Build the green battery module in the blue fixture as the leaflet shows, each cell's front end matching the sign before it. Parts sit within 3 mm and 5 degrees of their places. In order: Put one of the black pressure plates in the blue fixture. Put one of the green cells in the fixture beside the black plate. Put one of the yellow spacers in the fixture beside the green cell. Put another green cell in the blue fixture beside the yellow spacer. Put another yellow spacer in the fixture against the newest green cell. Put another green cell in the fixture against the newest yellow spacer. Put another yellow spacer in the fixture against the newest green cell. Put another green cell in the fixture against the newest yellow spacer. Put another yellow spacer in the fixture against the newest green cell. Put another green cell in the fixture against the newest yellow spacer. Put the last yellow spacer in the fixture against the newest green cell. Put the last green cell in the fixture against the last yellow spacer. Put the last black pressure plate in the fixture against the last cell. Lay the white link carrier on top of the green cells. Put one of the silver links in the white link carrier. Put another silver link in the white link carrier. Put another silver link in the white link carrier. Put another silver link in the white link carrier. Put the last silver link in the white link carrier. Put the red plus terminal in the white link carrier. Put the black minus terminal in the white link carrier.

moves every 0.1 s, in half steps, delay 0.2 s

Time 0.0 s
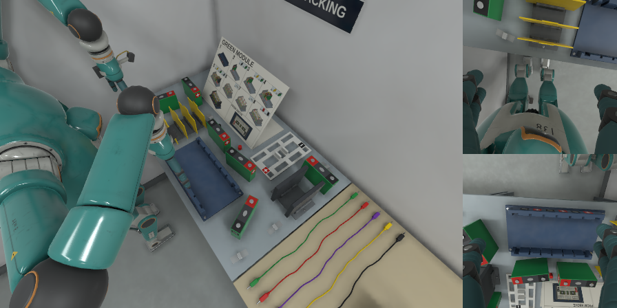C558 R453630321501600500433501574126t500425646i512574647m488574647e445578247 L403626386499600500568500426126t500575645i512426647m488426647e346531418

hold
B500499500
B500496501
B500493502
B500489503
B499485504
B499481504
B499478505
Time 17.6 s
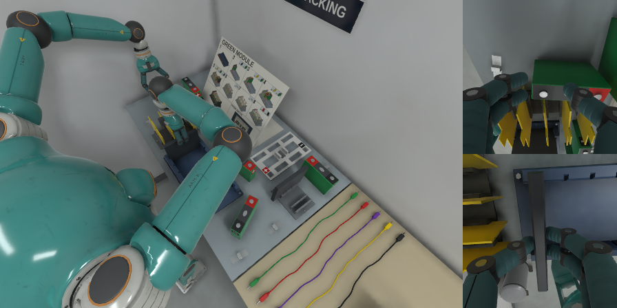C558 R445663371503600498558496419009t500487645i512513646m488513646e496602318 L409661437509598481589500546036t500531646i512479647m488479647e354576399

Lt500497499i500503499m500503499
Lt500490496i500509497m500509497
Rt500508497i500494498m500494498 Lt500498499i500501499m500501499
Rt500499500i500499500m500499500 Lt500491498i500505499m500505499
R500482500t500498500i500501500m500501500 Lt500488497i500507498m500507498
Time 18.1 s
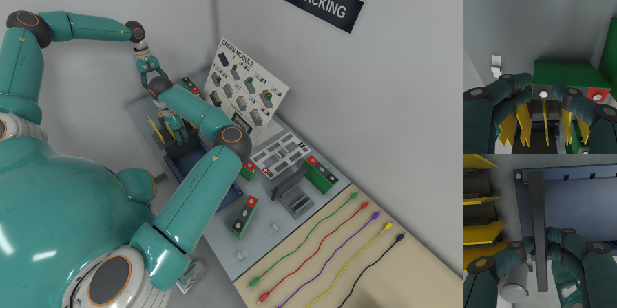C558 R445663371503600498558496419009t500487645i512513647m488513647e496603318 L409661437509598481589500546017t500520644i512485645m488485645e354576399

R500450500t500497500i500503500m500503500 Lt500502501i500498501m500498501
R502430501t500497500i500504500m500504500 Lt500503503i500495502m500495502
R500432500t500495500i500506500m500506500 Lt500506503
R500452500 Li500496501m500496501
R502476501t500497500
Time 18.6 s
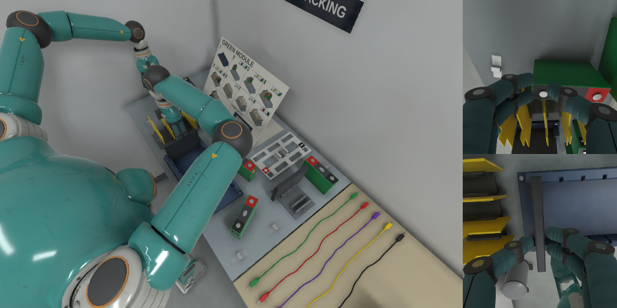C558 R445649371503600498558497419019t500481646i512518647m488518647e496596318 L409661437509598481589500546019t500519645i512483647m488483647e354576399

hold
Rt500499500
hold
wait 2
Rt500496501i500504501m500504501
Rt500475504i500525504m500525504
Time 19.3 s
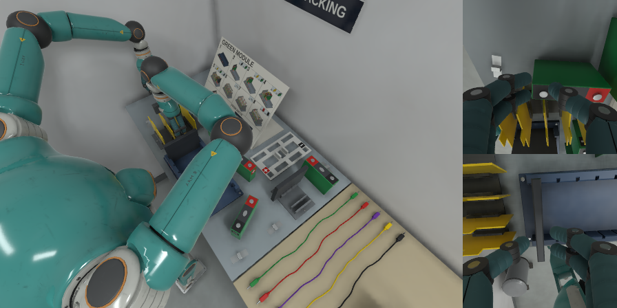C558 R445647371503600498558496419024t500479646i512520647m488520647e495594318 L409661437509598481589500546020t500519645i512482647m488482647e354576399

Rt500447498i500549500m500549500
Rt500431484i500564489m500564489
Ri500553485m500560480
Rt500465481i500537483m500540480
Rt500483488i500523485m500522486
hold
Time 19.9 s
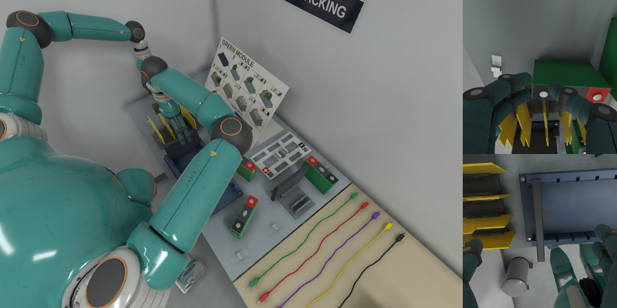C558 R445647371503600498558496419126t500410635i512585640m488589639e495594318 L409661437509598481589500546020t500519645i512482647m488482647e354576399

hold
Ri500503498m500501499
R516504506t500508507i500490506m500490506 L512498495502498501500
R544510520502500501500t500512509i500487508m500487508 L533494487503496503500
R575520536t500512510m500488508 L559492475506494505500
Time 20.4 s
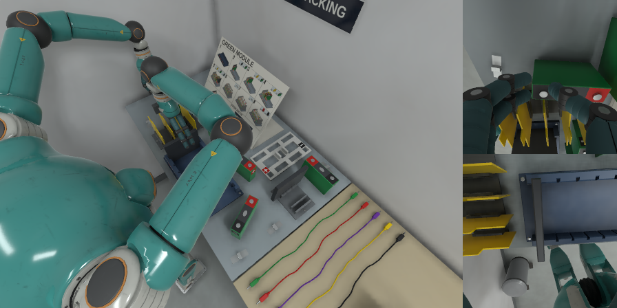C558 R447648371503600498558496419126t500399627i512601630m488601630e496594318 L410660436509598482588500547020t500519645i512482647m488482647e354576399

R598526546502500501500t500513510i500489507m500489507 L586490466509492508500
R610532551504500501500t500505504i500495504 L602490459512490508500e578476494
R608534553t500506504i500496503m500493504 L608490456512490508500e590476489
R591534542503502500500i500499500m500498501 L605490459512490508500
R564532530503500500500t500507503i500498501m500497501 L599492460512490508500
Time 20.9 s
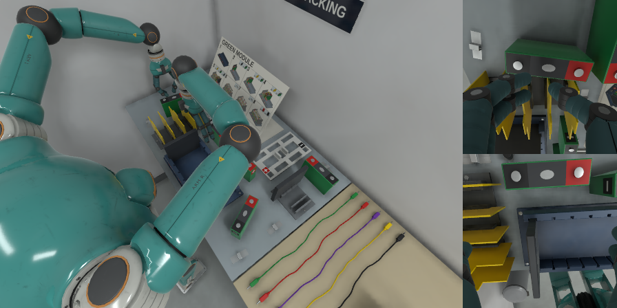C558 R469654382502600499558499419126t500414639i512586640m488586640e501599315 L430658429504599490585502553020t500519645i512482647m488482647e371571398

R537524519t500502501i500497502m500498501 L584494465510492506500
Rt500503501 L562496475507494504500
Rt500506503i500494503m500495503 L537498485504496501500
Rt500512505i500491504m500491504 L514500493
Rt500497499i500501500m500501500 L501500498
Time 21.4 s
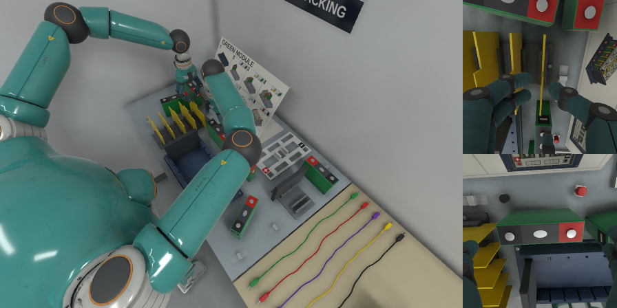C558 R482660387501600500558499419126t500419641i512582642m488582641e501601315 L452657420498600499581502559020t500519645i512482647m488482647e390570393

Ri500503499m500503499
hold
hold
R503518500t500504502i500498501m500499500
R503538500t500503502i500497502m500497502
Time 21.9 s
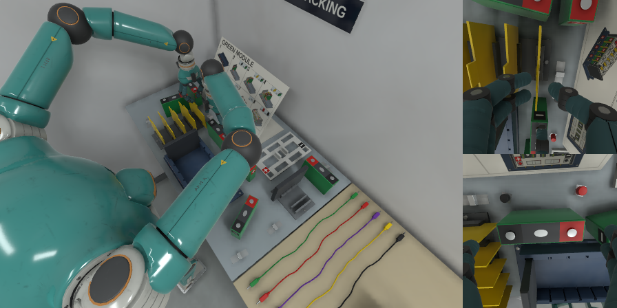C558 R481660387501600500558500419126t500417641i512581642m488581642e501601315 L453657419499600499580502559020t500519645i512482647m488482647e390570393

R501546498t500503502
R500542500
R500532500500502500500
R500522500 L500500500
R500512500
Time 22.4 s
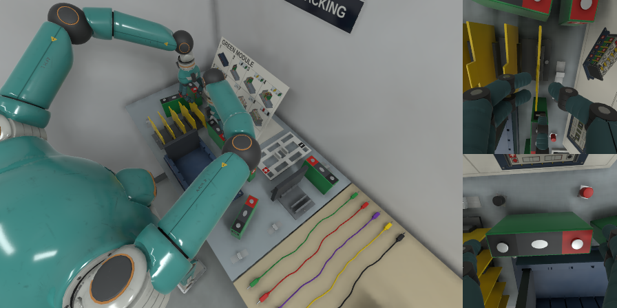C558 R482670387501600500558499418126t500420643i512579644m488579644e501607315 L453657420499600499580502559020t500519645i512482647m488482647e390570393

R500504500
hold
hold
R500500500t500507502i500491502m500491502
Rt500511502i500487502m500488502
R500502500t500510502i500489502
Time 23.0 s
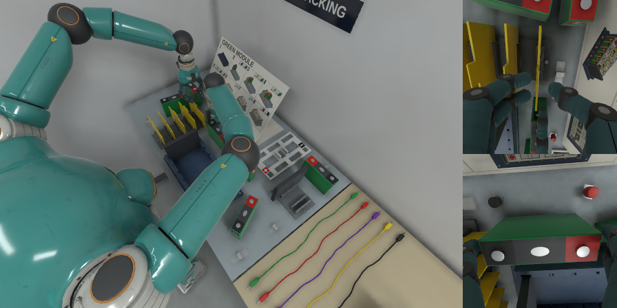C558 R482671387501600500557499418126t500421644i512577645m488577645e501608315 L453657420499600499580502559020t500519645i512482647m488482647e390570393

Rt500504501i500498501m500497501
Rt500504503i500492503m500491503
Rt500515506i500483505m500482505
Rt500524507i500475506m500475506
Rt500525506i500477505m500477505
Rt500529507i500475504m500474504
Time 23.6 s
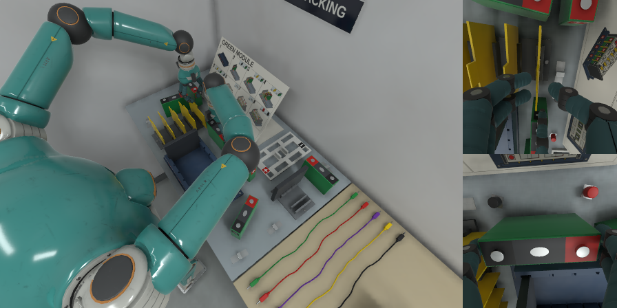C558 R482671387501600500557500418126t500426645i512570646m488570646e501608315 L453657419499600499580502559020t500519645i512482647m488482647e390570393

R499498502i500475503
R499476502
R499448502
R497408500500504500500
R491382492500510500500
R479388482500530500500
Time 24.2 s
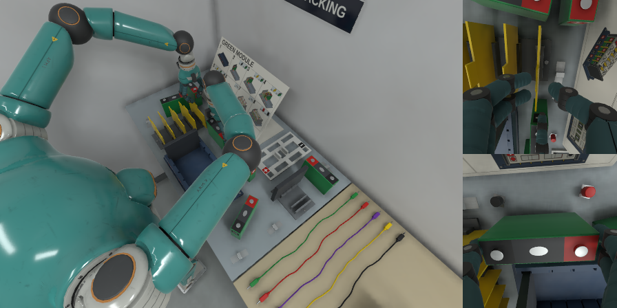C558 R482665387501600500557499418126t500426645i512569646m488569646e501602315 L453657420499600499580502559020t500519645i512482647m488482647e390570393

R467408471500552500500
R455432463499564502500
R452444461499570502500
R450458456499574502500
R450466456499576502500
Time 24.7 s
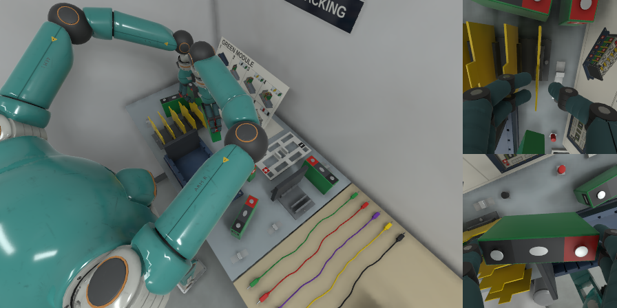C558 R472640380501600501513501401126t500426645i512569646m488569646e504590312 L453657420499600499580502559020t500519645i512482647m488482647e390570393

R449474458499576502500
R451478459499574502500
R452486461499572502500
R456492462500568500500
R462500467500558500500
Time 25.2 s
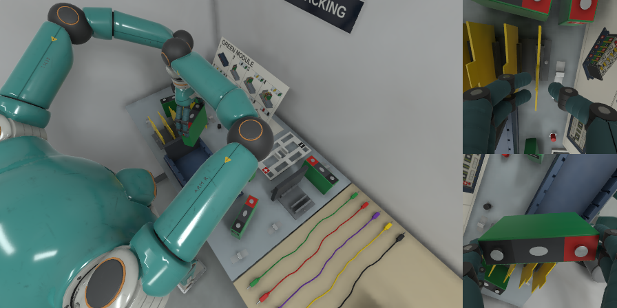C558 R459634368501600501446501416126t500426645i512569646m488569646e505585310 L453657420499600499580502559020t500519645i512482647m488482647e390570393

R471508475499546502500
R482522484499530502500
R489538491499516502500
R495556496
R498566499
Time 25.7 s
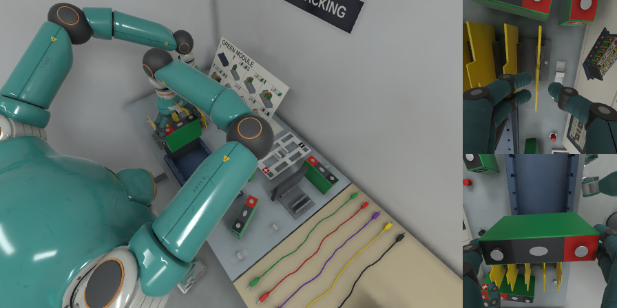C558 R452640363501600500419501442126t500426645i512569646m488569646e505586311 L453657420499600499580502559020t500519645i512482647m488482647e390570393

R498558499
R498540499
R500518500
hold
hold
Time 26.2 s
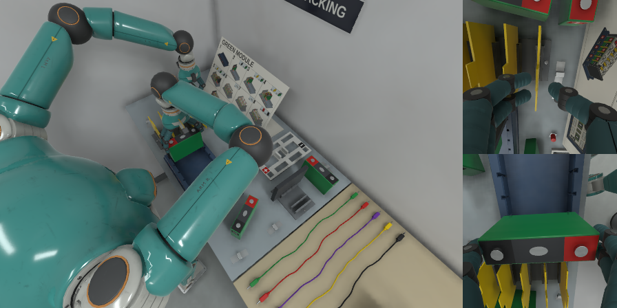C558 R452654362501600500419501442126t500426645i512569646m488569646e506594311 L453657420499600499580502559020t500519645i512482647m488482647e390570393

hold
hold
R495508503504502501500 L497520495501500498500
R492522506507502501500 L495540490t500497499i500503499m500503499
R492534506t500529507m500476504 L498542493500500497500t500498500i500502500m500502500
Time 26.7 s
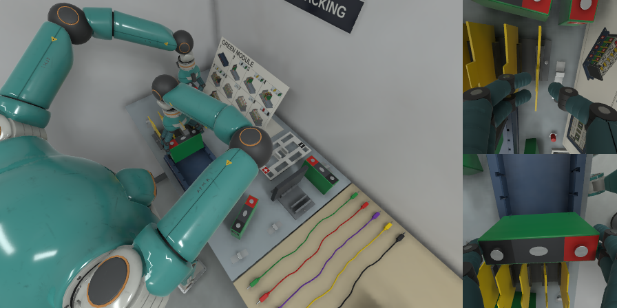C558 R451656363501600502418502442126t500426645i512569646m488569646e506595311 L452660419499600500581501559020t500519645i512482647m488482647e390570394

R495536506504500501500 L501528498t500497499i500503499m500503499
R496534505 L500514500t500494498i500505499m500505499
R497528503 Lt500500501i500500501m500500501
R497520503 Li500499501m500499501
R497514500
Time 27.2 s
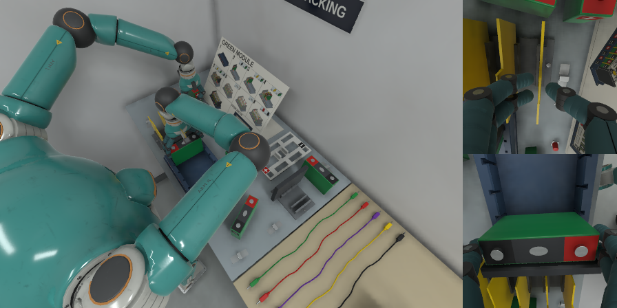C558 R450667365500600504418503442126t500426645i512569646m488569646e505601312 L452665418500600499580500559012t500515645i512486646m488486646e390573395

R497504500500500500500 Lt500502500
hold
hold
hold
R500502500t500522506i500482503m500482503 L498502499t500496500i500504500m500504500
R500498500t500507503i500494502m500494502 L498504499i500505500m500505500
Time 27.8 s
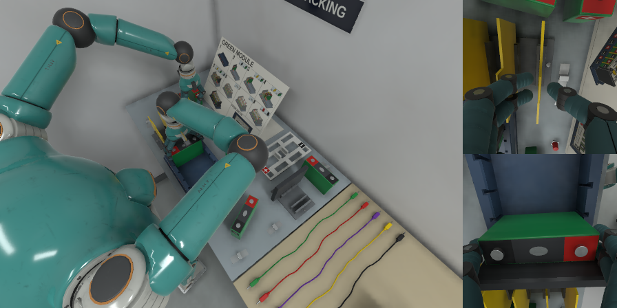C558 R450669365500600504418503442126t500426645i512569646m488569646e505602312 L452665418500600499581500559016t500517645i512484647m488484647e390573395

R501470498t500499500i500501500m500501500 Lt500496500i500505500m500505500
R503442500t500498499i500502500m500502500 Lt500495500i500506500m500506500
R513438498500490500500t500496498i500503500m500503500 Li500505500m500505500
R526456491498476499500t500492495i500510497m500509497 L500496500t500496500i500506500m500506500
R546474487498458499500i500510496m500510496 L502470501t500495500i500505500m500505500
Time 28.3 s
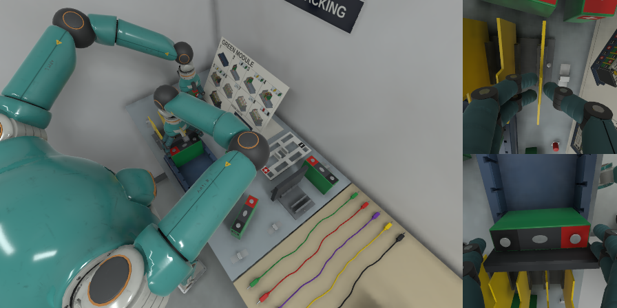C558 R451658364500600505422503438126t500423644i512572646m488572646e506597312 L452666418500600499580500559002t500511645i512492647m488492647e390573395

R563484483500442497500t500496498i500508497 L501438498t500498499i500502499m500502499e492462488
R571494480498434496500m500504498 L502404489502508501500t500494497i500504497m500504497
R574498480498430496500 L501386472502520501500t500490495i500507496m500507496
R574504480498430499500 L501386448502538501500t500490495i500508496m500508496
R572504481498430499500 L499398425502554504500
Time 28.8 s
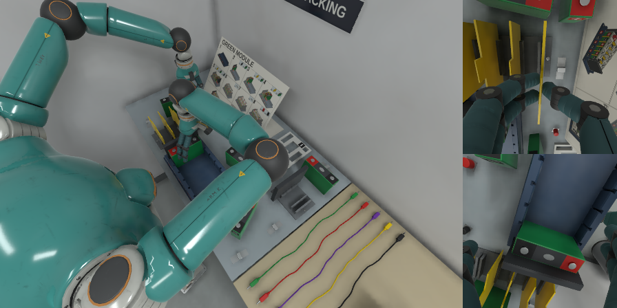C558 R467656360501600503461503408126t500417641i512581643m488581643e516595302 L452647416500600500585500553000t500509645i512493646m488493646e386563391

R572506481500430497500 L498420408503568505500
R572506481500430497500 L499444401503574505500t500491496
R572508481498430499500 L500464397502576507500e500466476
R574508482498430499500 L500478397502576507500
R571508483500432497500 L500492397501576508500
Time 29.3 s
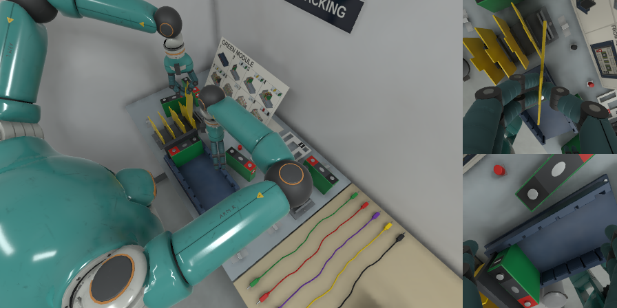C558 R487657355501600501525501403126t500418642i512581643m488581643e525597290 L452628391497600504600503494000t500509645i512493646m488493646e382550385

R566510483500436497500 L499508398501576508500
R553506488498448499500 L499526398498576509500
R538504490498464499500 L499546404498572509500e542506489
R518502495500482500500 L500578428499554507500e552518492
R506500500500494500500 L501600456499532504500e552532501
